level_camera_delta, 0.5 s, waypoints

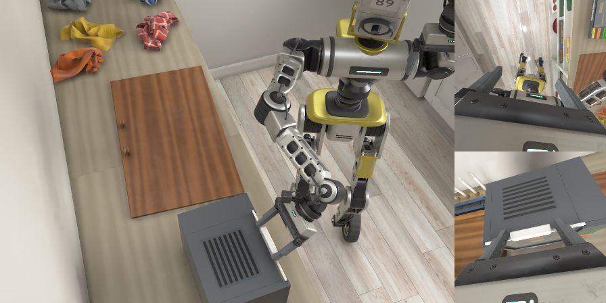R 104 1094 589, -70 67 -26, -34 1 94, 95. L 505 766 874, 0 100 0, -100 0 8, 110. Base. Camera 1330, 0 78 63, 100 0 0

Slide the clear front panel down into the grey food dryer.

R509444504500500499500 L500500500 B500500500
